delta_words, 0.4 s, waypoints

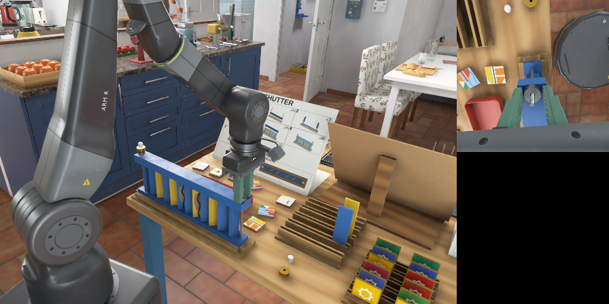R 46 461 684, 0 100 0, -61 0 -79, 26. Base. Camera 1429, 1 45 89, 100 -3 0

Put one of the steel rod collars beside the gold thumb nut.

R right 0 close 9 B500500500
